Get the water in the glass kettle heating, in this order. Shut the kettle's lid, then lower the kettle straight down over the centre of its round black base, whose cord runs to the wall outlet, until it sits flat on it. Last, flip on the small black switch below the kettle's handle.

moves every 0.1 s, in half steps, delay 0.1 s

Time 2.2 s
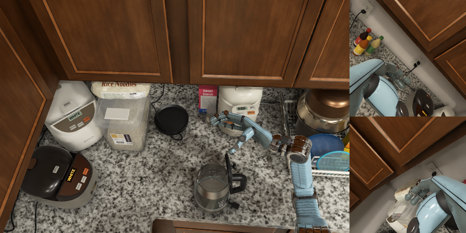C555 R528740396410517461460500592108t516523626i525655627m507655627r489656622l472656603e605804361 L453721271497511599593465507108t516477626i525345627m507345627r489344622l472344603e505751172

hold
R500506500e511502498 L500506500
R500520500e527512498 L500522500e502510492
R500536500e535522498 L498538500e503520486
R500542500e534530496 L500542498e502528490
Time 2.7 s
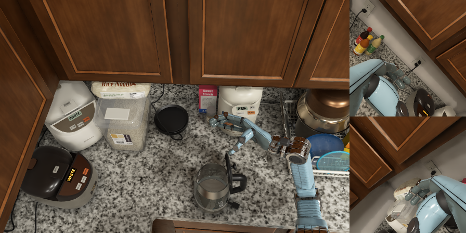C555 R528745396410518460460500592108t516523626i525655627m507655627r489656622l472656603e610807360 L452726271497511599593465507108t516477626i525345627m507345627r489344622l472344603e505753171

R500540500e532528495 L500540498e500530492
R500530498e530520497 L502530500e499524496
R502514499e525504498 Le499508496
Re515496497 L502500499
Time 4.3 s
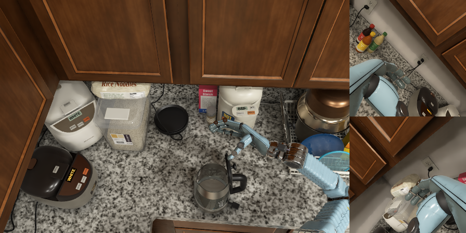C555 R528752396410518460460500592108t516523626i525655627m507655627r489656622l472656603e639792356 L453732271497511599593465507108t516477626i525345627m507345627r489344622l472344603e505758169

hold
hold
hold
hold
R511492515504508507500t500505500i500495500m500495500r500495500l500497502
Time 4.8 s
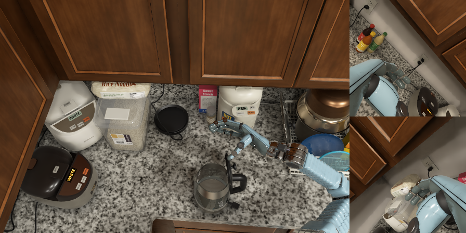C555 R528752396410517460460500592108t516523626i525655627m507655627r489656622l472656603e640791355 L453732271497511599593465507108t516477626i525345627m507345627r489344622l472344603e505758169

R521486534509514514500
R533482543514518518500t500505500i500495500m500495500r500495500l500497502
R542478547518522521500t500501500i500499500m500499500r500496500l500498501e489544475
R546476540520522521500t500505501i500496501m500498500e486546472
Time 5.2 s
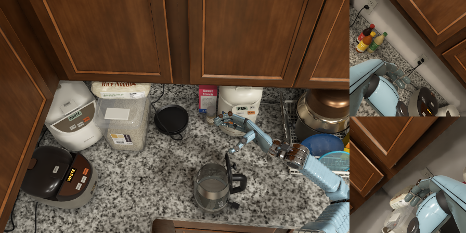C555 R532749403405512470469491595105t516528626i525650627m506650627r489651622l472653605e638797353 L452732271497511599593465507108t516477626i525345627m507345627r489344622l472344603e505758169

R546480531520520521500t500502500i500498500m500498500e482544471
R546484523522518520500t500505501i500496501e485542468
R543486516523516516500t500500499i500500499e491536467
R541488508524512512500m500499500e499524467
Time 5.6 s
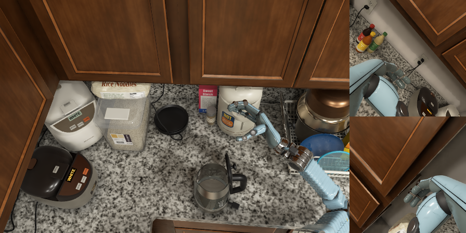C555 R544743411401499487488469594098t516532627i525646628m506648627r489648622l472651606e636807344 L453732271497511599593465507108t516477626i525345627m507345627r489344622l472344603e505758169

R539492501524510510500e510512465
R537498492525508508500t500499500e525496463
R532502485525504506500
R527508480524502503500
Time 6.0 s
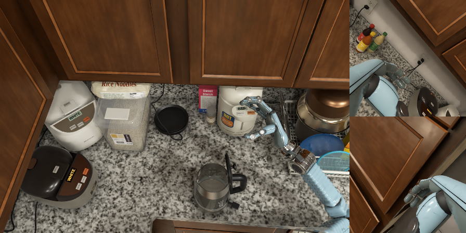C555 R552742411400495494497451587100t516531626i525647627m506647627r489648622l472651606e642806336 L452732271497511599593465507108t516477626i525345627m507345627r489344622l472344603e505758169

R524512477525502500500
R519518472523500497500
R512524466522496495500
R507532461523494491500e532450479
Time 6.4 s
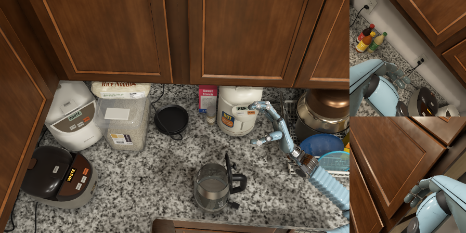C555 R557745405400496494498436577100t516531626i525647627m506647627r489648622l472651606e654791330 L453732271497511599593465507108t516477626i525345627m507345627r489344622l472344603e505758169

R502538457521492489500e520472478
R498544456518490486500e513482478
R496550454517488481500e511484478
R495558452515486481500e507492477
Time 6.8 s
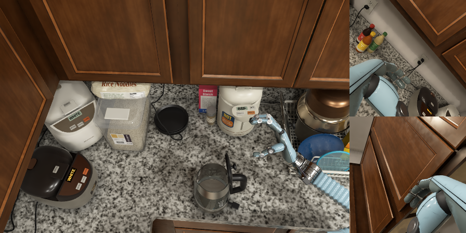C555 R557755396401507489488425565100t516531626i525647627m506647627r489648622l472651606e657787324 L453732271497511599593465507108t516477626i525345627m507345627r489344622l472344603e505758169

R493564451513484478500e505498477
R491572451512482476500e505500477
R491574451508482475500e503502476
R493564457505486477500e501504478
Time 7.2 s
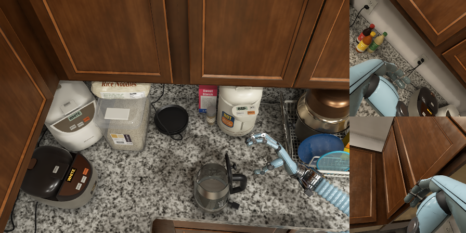C555 R556770384405524480469422555100t516531626i525647627m506647627r489648622l472651606e658788318 L453732271497511599593465507108t516477626i525345627m507345627r489344622l472344603e505758169

R497550469503488480500e500504484
R500528484e500502492
hold
R500502502
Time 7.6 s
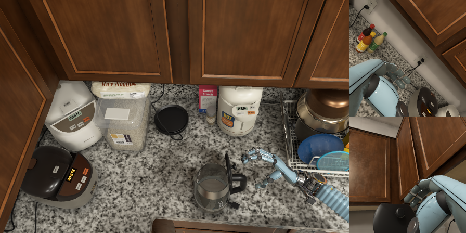C555 R556780378409534474458425551100t516531626i525647627m506647627r489648622l472651606e658789315 L453732271497511599593465507108t516477626i525345627m507345627r489344622l472344603e505758169

hold
hold
hold
R480502497t500503503i500487500m500488500r500488500l500488500e491518504
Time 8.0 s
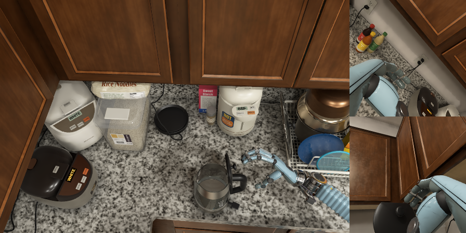C555 R556780378410534474457426551100t516531626i525647627m506647627r489648622l472651606e658789315 L453732271497511599593465507108t516477626i525345627m507345627r489344622l472344603e505758169

R460504495t500510502e481534510
R450506494t500512500i500487500m500488500r500488500l500490499e479534518
R448506494i500488500m500488500r500488500l500490499
R447506492t500505498i500494500m500490500r500490500l500490500
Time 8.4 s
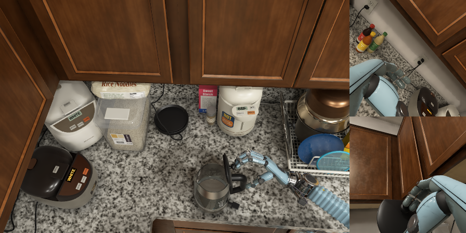C555 R545781377410534474457426551074t516540629i525630627m506632627r489632622l472635606e654796319 L452732271497511599593465507108t516477626i525345627m507345627r489344622l472344603e505758169

R450506493t500505499i500495500m500495500r500495500l500496500
R464506498498500500500t500510500m500498500r500498500l500497500
R481508502491500502500t500502500i500497500m500499500
R510508509482502506500t500510501i500491500m500495500l500498500
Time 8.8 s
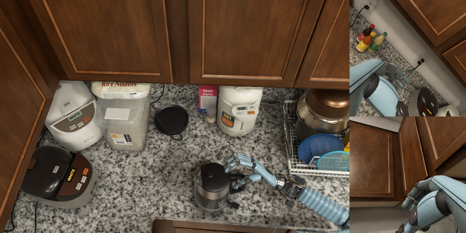C555 R537782376410533473458427553060t516548628i525625627m506626627r489626622l472628606e650800323 L452732271497511599593465507108t516477626i525345627m507345627r489344622l472344603e505758169

R538510515473502508500t500502500i500499500m500499500
R547510517467502509500t500511500i500495500m500497500
R547512517467502511500t500501499i500504500m500502500
R543516516467502511500
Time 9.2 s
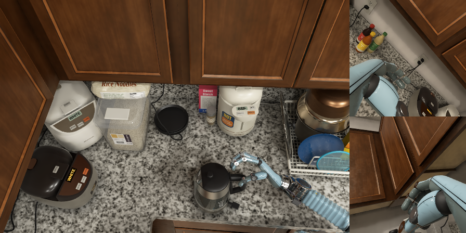C555 R545784379407521469462437568050t516555628i525620627m506623627r489626622l472628606e652798318 L453732271497511599593465507108t516477626i525345627m507345627r489344622l472344603e505758169

R541520518467502509500t500498500
R536528514467500509500
R530538511467500511500
R522546509467502511500
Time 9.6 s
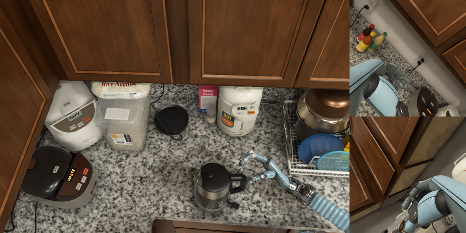C555 R554790383406503466468456584054t516554628i525624627m506625627r489626622l472628606e655796312 L453732271497511599593465507108t516477626i525345627m507345627r489344622l472344603e505758169

R519554508467502509500
R515560508467502509500
R511560507469502509500
R507548504476500507500
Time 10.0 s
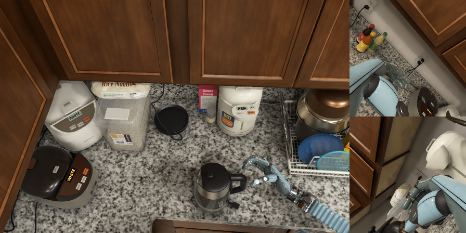C555 R557802385406488469472476593054t516554628i525624627m506625627r489626622l472628606e653798309 L453732271497511599593465507108t516477626i525345627m507345627r489344622l472344603e505758169

R506532501483500504500
R504518501
R502506500498500500500
hold
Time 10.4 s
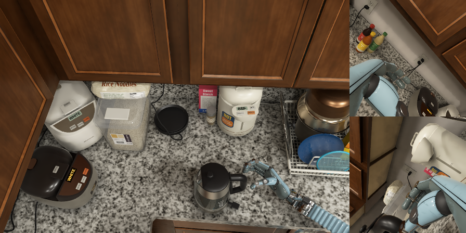C555 R558806385406483470473483595054t516554628i525624627m506625627r489626622l472628606e653798309 L453732271497511599593465507108t516477626i525345627m507345627r489344622l472344603e505758169

hold
R481508495501500496500
R459516490499500494500
R450514486499500494500
R452508485
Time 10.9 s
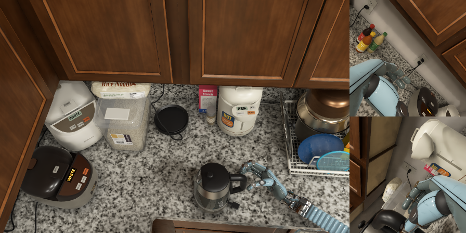C555 R552809384406486470472484595054t516554628i525624627m506625627r489626622l472628606e651802309 L453732271497511599593465507108t516477626i525345627m507345627r489344622l472344603e505758169

R458504486500500498500
R463500489
R479500495
hold
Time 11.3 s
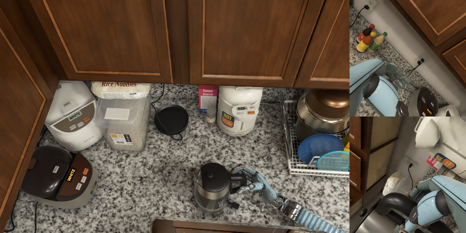C555 R543809381406487470472484595054t516554628i525624627m506625627r489626622l472628606e648806309 L452732271497511599593465507108t516477626i525345627m507345627r489344622l472344603e505758169

hold
hold
Rt499489499i500492500m500491500r500492500l500493500
Rt498487500i502486500m501487500r500485500l498485503
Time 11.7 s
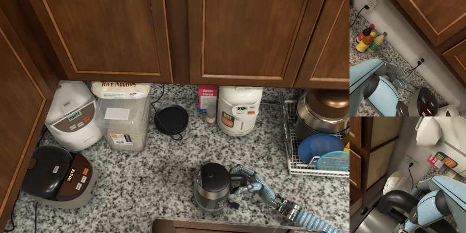C555 R543810381406487470472484595054t516553628i525624627m506625627r489626622l472628606e648806309 L453732271497511599593465507108t516477626i525345627m507345627r489344622l472344603e505758169

Rt498487500i501484498m500484497r498484499l498485503
Rt498487500i499484497m499485496r498484497l499485501
Rt498487499i497485496m498485495r498485496l500485500
Rt498486498i497485496m498486495r500485496l501486499
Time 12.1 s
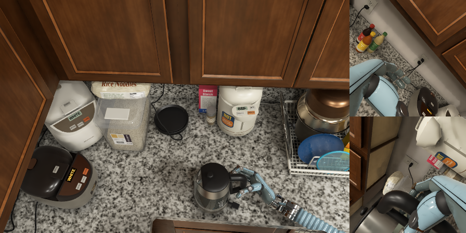C555 R544810381405487470472484595052t514536628i525605625m506606624r487605620l470608609e648806309 L453732271497511599593465507108t516477626i525345627m507345627r489344622l472344603e505758169

R497498495t498484497i498486495m499486494r501486495l502487498
Rt499485496i499486494m500487493r502487494l504488497
Rt499491497i499487493m501488492r501487493l504488496
Rt500498500i499488493m501488492r501488492l504489495
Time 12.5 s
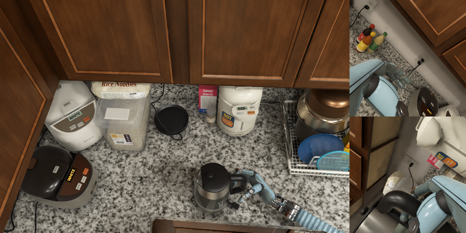C555 R543809381406487470472484595052t512518624i523585618m505588616r488587613l473591606e648806309 L452732271497511599593465507108t516477626i525345627m507345627r489344622l472344603e505758169

Rt500501501i498488492m501489491r502489492l504489495
Ri499489491m500490490r502490491l504490494
R498500500t500497499i499490491m500491490r501491491l503490493
R488496499499500504500t500498499i499491490m500492490r501491490l503491493
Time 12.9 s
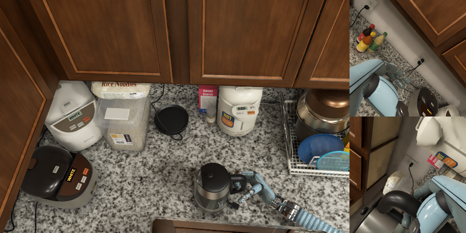C555 R543809381406487470472484595033t512522626i521570607m506574604r490572602l477576599e647806309 L452732271497511599593465507108t516477626i525345627m507345627r489344622l472344603e505758169

R478494499499500506500i499491490m500493490r501492490l503491492
R476494498499500506500i499492490m500493490r501493490l504492492
R480494497499500506500t500499499i499493489m500494489r500494490l504493491
R482494496499500506500t500497499i499494489m500495489r499495490l504494491
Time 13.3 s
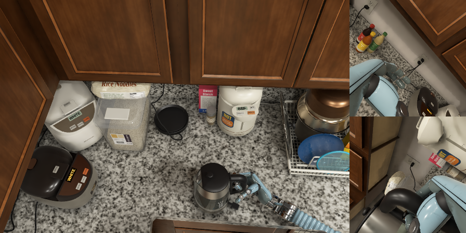C555 R540808381406483470472483595025t512520625i520559594m506564590r491561589l479565588e644810310 L453732271497511599593465507108t516477626i525345627m507345627r489344622l472344603e505758169

R482496496t500496499i500497492m501496489r498495490l503494491
Ri500500494m500497489r498496490l503495491
R492498498500498502500t500501500i501502495m500498490r498497490l504496490
Rt500501500i500502495m500501493r500498490l504497490
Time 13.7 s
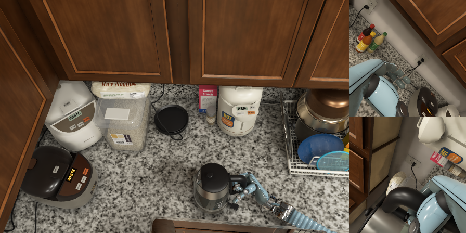C555 R537807381406482470473483595022t512519625i519556584m506560576r490555575l479557577e643811310 L453732271497511599593465507108t516477626i525345627m507345627r489344622l472344603e505758169

R498500500500500502500t500501500i500502495m500502494r501499490l504497490
Rt500499500i500501495m500502495r501500491l503498490
Rt500497499i501501495m500502495r500503496l502500492
Rt500498499i501501495m501502495r499504499l501501494
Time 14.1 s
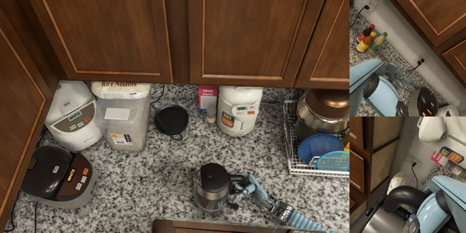C555 R537807380407481470473483595023t512519625i520558580m506561571r491554563l481554566e643812310 L453732271496511599593465507108t516477626i525345627m507345627r489344622l472344603e505758169

R500498500t499500500i500501495m501502495l501502495
R500492500500498502500t500501500i500502495m501503495l501502496
R500482500i500502495m500503495r499503501l501503496
R500470500501498504500i500502495r499502501l501503496
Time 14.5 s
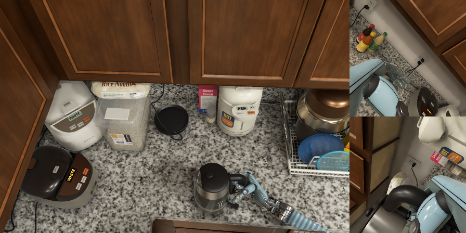C555 R537807381407480470473483595027t512518625i520561574m506562568r491557562l480556559e642812310 L452732271497511599593465507108t516477626i525345627m507345627r489344622l472344603e505758169

R500460498501498506500t500499500i500501494m499503497l501503495
R503452497498498508500t500497499i501501494m499503498
R501442496500500510500t500498499i501500493l501503495
R499442496499500512500
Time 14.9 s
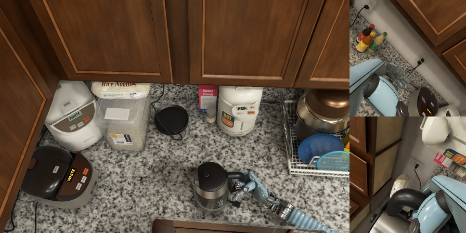C555 R537799381408477470473483595029t512517624i521564570m505562569r491558562l479557557e644811310 L452732272497511599593465507108t516477626i525345627m507345627r489344622l472344603e505758169

R499454496499500512500
R501468496500500510500
R501480496
hold
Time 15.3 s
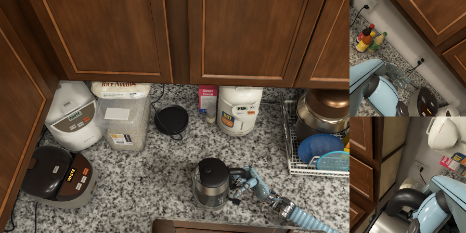C555 R537791381409473470474482595030t512516624i522564569m505562569r491558562l479557556e644811310 L452732271497511599593465507108t516477626i525345627m507345627r489344622l472344603e505758169

hold
hold
hold
R501492496501500506500
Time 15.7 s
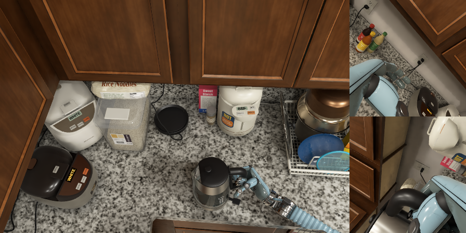C555 R537791381409473470474482595030t512516624i522564569m505562569r491558562l479557556e644811310 L452732271497511599593465507108t516477626i525345627m507345627r489344622l472344603e505758169

R501490496500500508500
hold
hold
hold
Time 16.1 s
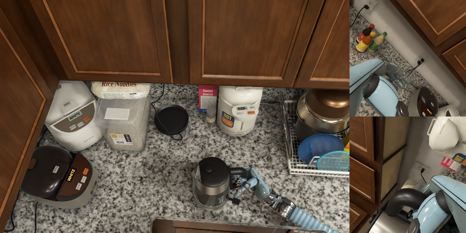C555 R537791381409472470474482595030t512516624i522564569m505562569r491558562l479557556e643811310 L452732271497511599593465507108t516477626i525345627m507345627r489344622l472344603e505758169

R492490515501508506500
R483488537501516506500
R473486555501524506500i499502498m501501501l501502500
R470486567501530504500i499503497l500503501
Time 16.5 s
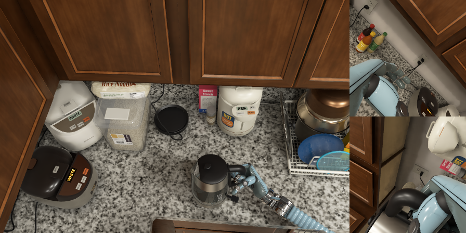C555 R535790387407472477482482597030t512516624i522563569m505562568r491558562l479557556e634819310 L452732271497511599593465507108t516477626i525345627m507345627r489344622l472344603e505758169

R467484570501532504500i499503496m502501501
R467484572501532506500i499502495m502502499l500504499
R465482572501532506500i499501494m501502498r500500499l500504497
R463484571501534506500i499500493m500502497r500500498l501503496
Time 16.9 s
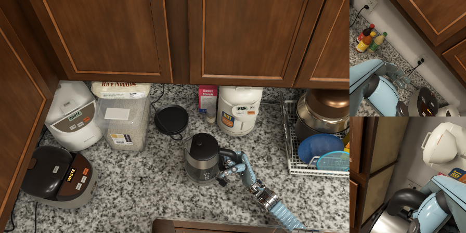C555 R528789402404472496501481598030t512516624i521565570m507562570r490559563l478558558e616830312 L452732271496511599593465507108t516477626i525345627m507345627r489344622l472344603e505758169

R463484571503534505500
R462484573503532505500
R463484571501528506500
R465484570501524506500
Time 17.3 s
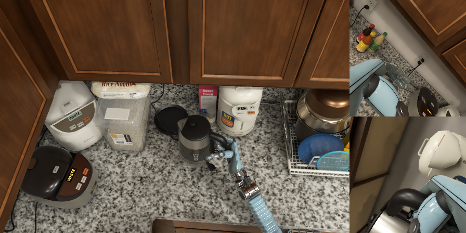C555 R520787423406472520526481595030t512516624i520564569m507562569r491558562l479557557e579837317 L452732271496511599593465507108t516477626i525345627m507345627r489344622l472344603e505758169

R466486566503520505500
R467486562503518505500
R470486559503514505500
R470486557503512505500
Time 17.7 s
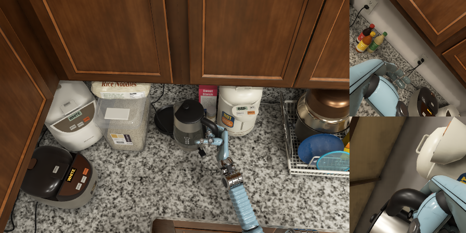C555 R513787439410472533539481590030t512516624i520564569m507562569r491558562l479557557e560833325 L452732272497511599593465507108t516477626i525345627m507345627r489344622l472344603e505758169

R471488555503510505500
R468488550503508503500
R469490546503508503500
R467490544
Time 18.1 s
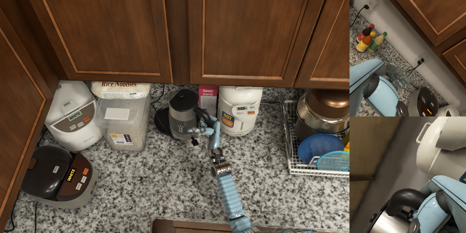C555 R507788452412472539545482588030t512516624i520564569m507562569r491558562l479557557e549827333 L452732272497511599593465507108t516477626i525345627m507345627r489344622l472344603e505758169

R466490539503504503500
R467490535505504503500i501501498m499501500r500501500l502501499e458464531
R467494529505504503500i502503496m498501500r500501501e460464530
R464494524i503502496m497502500l502501498e468464530
